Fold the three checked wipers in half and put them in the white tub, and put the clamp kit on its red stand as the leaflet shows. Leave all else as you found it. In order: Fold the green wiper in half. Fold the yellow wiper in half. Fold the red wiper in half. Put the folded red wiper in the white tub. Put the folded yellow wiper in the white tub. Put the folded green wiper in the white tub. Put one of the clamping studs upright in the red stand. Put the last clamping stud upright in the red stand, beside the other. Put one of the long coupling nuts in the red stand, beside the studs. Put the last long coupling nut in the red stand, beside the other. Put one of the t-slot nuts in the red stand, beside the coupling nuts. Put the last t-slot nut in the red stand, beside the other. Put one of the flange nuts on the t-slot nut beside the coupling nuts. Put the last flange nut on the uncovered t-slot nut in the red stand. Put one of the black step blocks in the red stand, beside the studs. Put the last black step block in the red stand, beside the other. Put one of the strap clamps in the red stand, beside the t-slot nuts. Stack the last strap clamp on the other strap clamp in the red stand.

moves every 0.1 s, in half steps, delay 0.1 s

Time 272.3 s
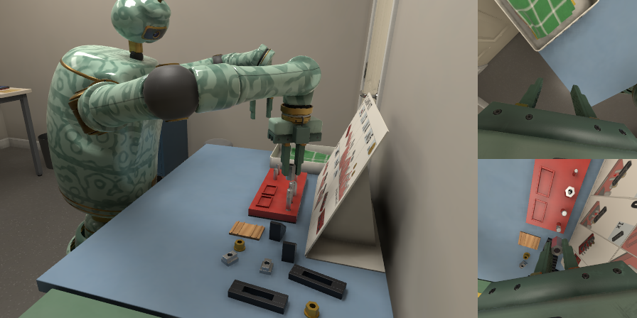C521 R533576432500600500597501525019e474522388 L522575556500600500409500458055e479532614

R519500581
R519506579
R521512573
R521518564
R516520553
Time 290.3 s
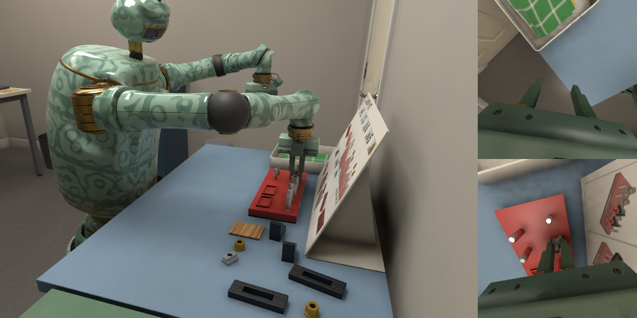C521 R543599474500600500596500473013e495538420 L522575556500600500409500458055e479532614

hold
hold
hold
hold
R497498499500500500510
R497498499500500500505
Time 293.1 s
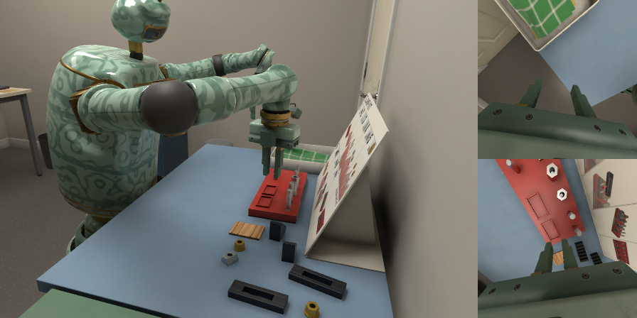C521 R521581436500600500586500449018e472528384 L522575556500600500409500458055e479532614

R457514421498518501500
R459516420498518501500
R460516422500518500500
R457516421500518500500
R457516421498516501500
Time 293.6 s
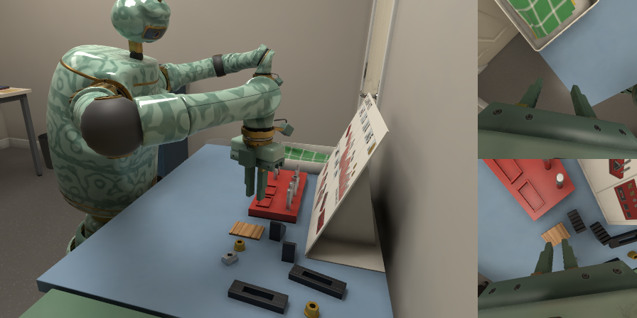C521 R510585414501600501576500436018e454533370 L522575556500600500409500458055e479532614

R460518426499516503500
R464520429499518503500
R469524437
R474526446
R480530456499500498500
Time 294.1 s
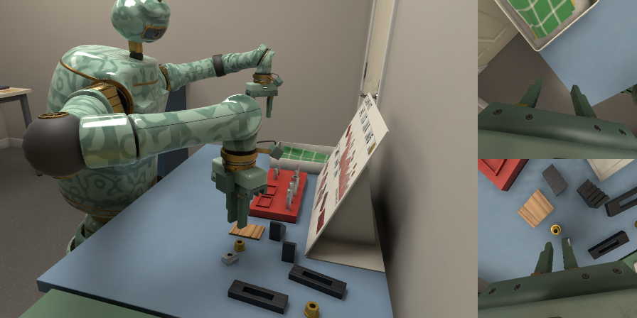C521 R501591395500600501568501427018e436538364 L522575556500600500409500458055e479532614

R485532465
R488532475
R493528483
R496522493
R499516498
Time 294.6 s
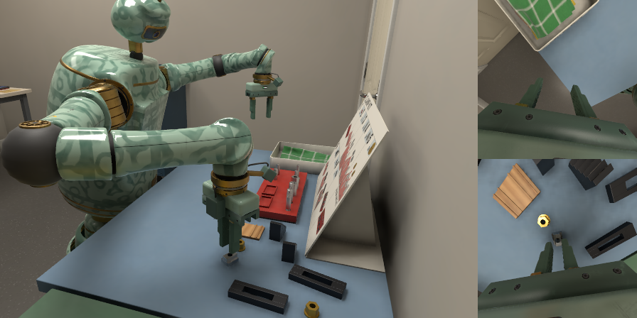C521 R498599388500600500568500427018e429541362 L522575556500600500409500458055e479532614

R500508500500500500500
R500502500
hold
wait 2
R498502501
R497504499
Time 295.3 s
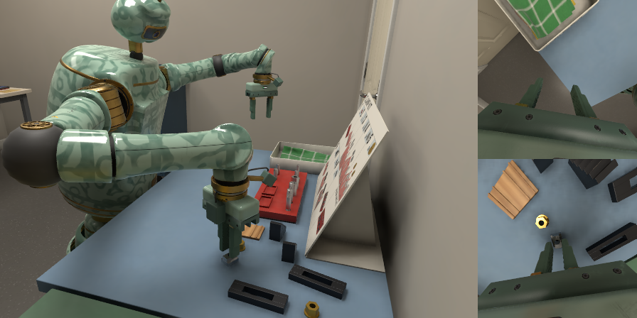C521 R498601388500600500568500427018e429541362 L522575556500600500409500458055e479532614

R499506498
R500506500
R500506500
R498506501
R497506499
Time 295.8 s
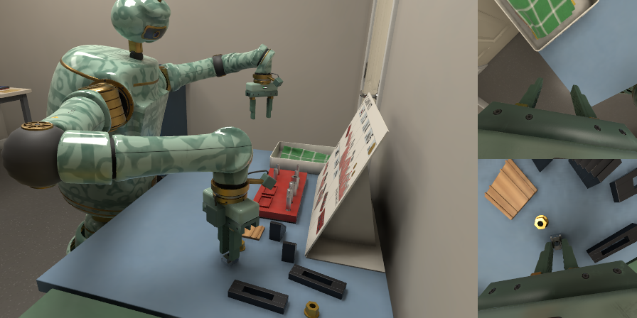C521 R498603388500600500568500427018e429542362 L522575556500600500409500458055e479532614

R498506501
R500506500
R500504500
R498504501
R498506501
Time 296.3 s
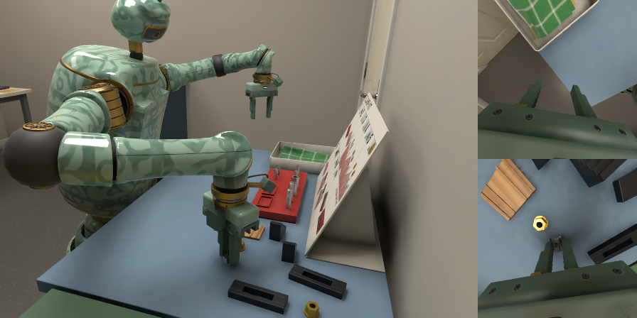C521 R498604388500600500568500427018e429542362 L522575556500600500409500458055e479532614

R500498500
hold
hold
R497500499
hold
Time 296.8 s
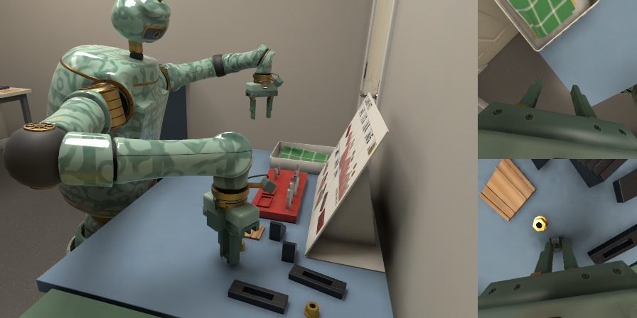C521 R498605388500600500568500427018e429542362 L522575556500600500409500458055e479532614

hold
R498498501500500500482
hold
hold
R500500500
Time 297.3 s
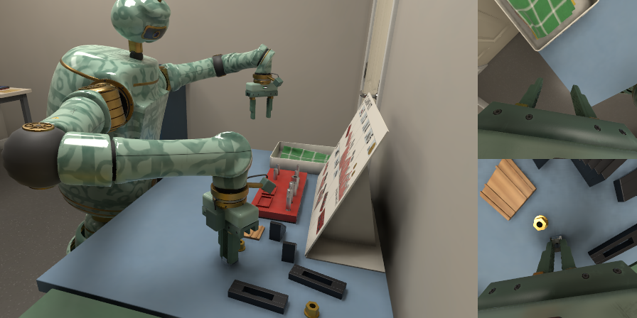C521 R498605388500600500568500427013e429542362 L522575556500600500409500458055e479532614

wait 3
R500496500
R500480500
R500462500
R501452506
R507452517
R517450530498492501500
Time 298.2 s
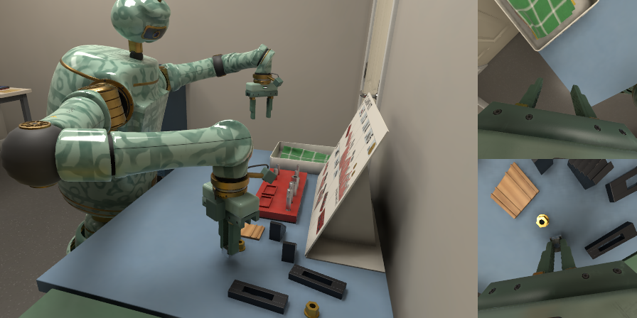C521 R498598388500600500568500427013e429541362 L522575556500600500409500458055e479532614

R523450544498484501500
R530450557500482500500
R534456564500482500500
R536466567500484500500
R537474569500486500500
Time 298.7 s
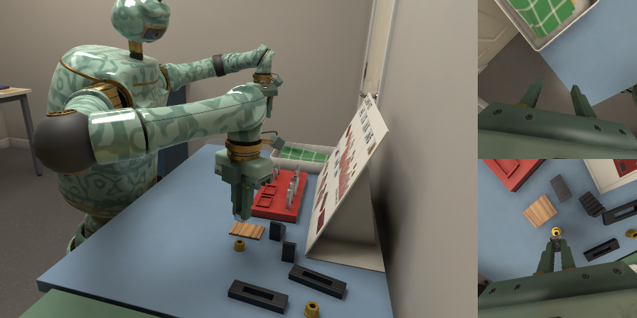C521 R505585400500600500576500435013e441537365 L522575556500600500409500458055e479532614

R537482569502488499500e561480527
R537486569502488499500e563476533
R536486571502488499500e562480536
R536486571500488500500e561488539
R538488571500488500500e561490543
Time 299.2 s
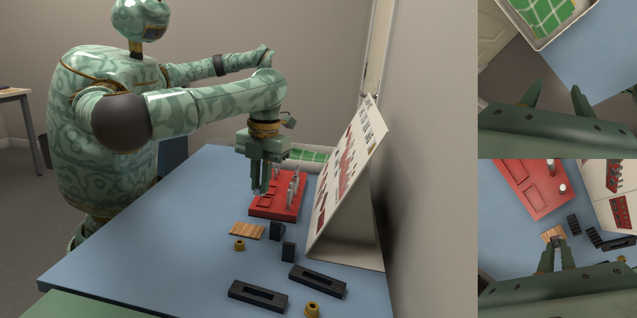C521 R515581419499600500584500445013e458531373 L522575556500600500409500458055e479532614

R538488571501488497500
R538488571501488497500
R535490570500488500500
R534494568500490500500
R534496568501490497500
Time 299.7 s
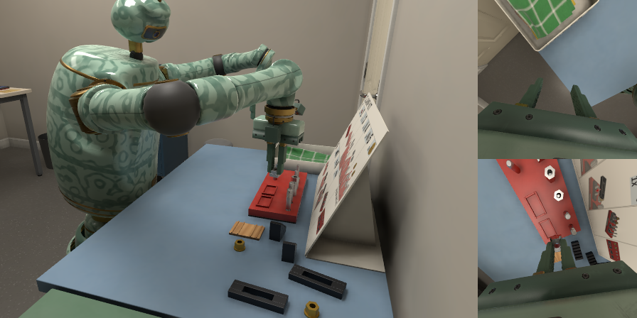C521 R525578439499600500589501455013e474528386 L522575556500600500409500458055e479532614

R534498568501490497500
R531500567502490499500
R531500567500490500500
R531500567499492498500
R531500567501492497500
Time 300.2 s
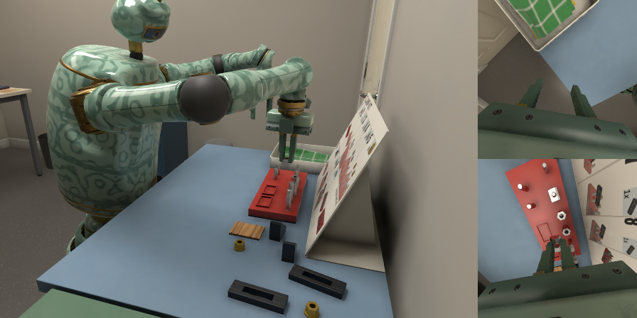C521 R534578457499600500593501463013e486527402 L522575556500600500409500458055e479532614

R530502566501490497500
R531502563502490499500
R530504561502490499500
R525506557
R522510550499498498500
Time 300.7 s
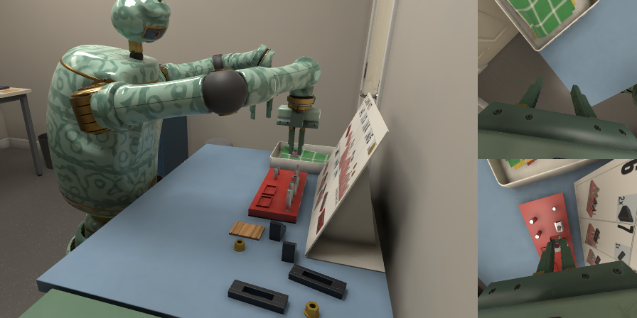C521 R542579475499600500596501471013e493527420 L522575556500600500409500458055e479532614

R518516543
R515520535
R511522524
R506522515
R502520508
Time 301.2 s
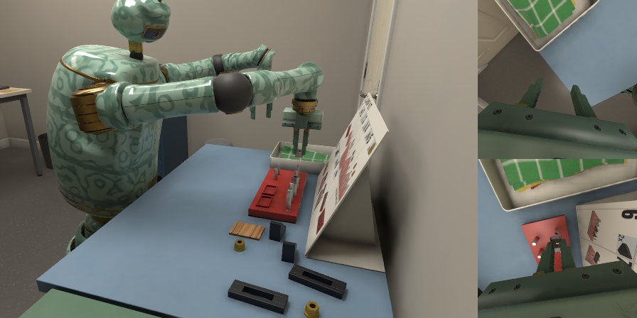C521 R547584485499600500596501472013e496530433 L522575556500600500409500458055e479532614

R499514503
R498508501
R497504499
R497502499
hold
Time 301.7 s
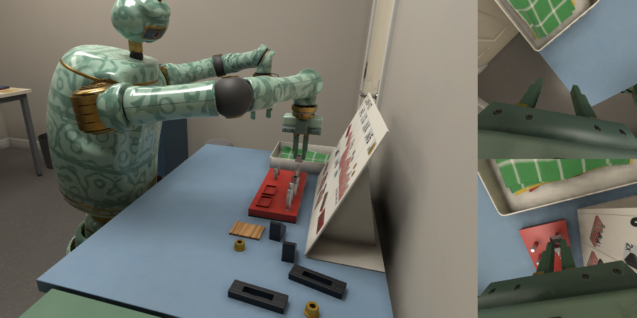C521 R547587487500600500596500472013e496532434 L522575556500600500409500458055e479532614

R500498500
hold
hold
hold
R497500499
R497504499
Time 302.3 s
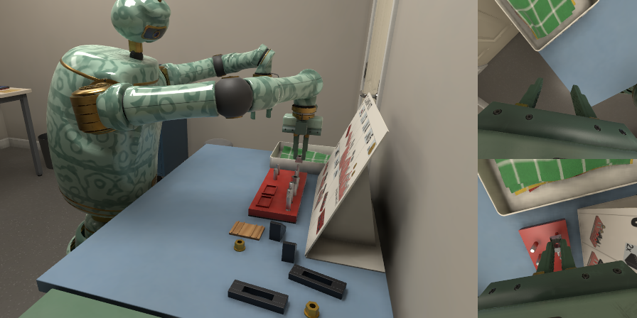C521 R547588487500600500596500472013e496532434 L522575556500600500409500458055e479532614

R497506499
R497504499
R497506499
R499508498
R499508498
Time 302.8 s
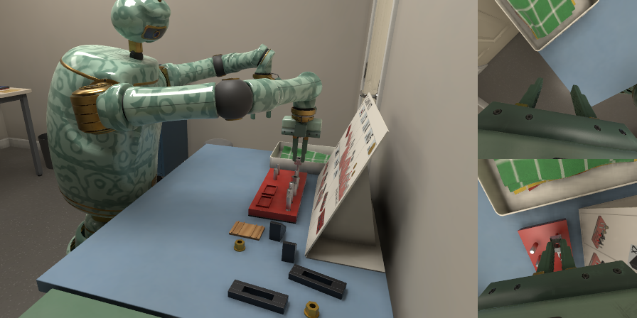C521 R547590486499600500596500472013e496533434 L522575556500600500409500458055e479532614

R500508500
R498510501
R498510501
R499510498
R499508498
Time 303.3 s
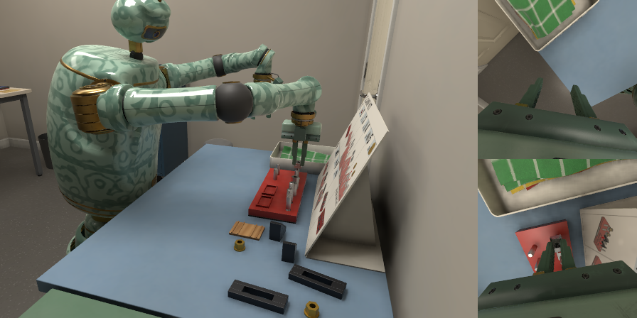C521 R547593486500600500596500472013e497535433 L522575556500600500409500458055e479532614

R497508499
R498508501
R500510500
R500510500
R498510501
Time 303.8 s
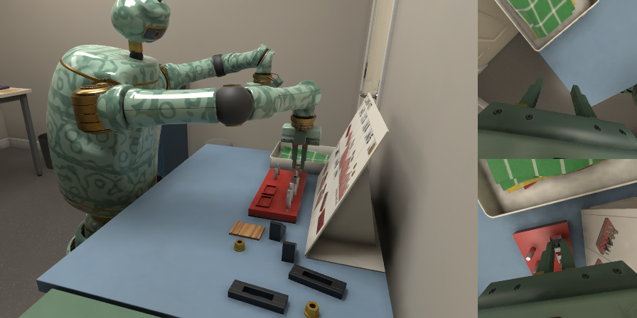C521 R547595486500600500596500472013e497537433 L522575556500600500409500458055e479532614

R497508499
R497508499
R499510498
R500510500
R500510500
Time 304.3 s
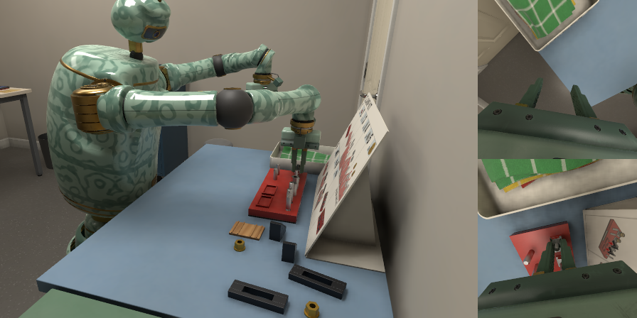C521 R547598486500600500596500472013e497539433 L522575556500600500409500458055e479532614

R498508501
R497508499
R500498500
hold
hold
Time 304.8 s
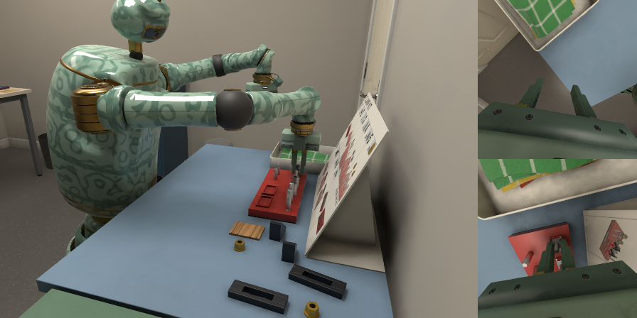C521 R547599486499600500596501472013e497539433 L522575556500600500409500458055e479532614

R497498499
hold
hold
R500500500500500500510
R498500501500500500505
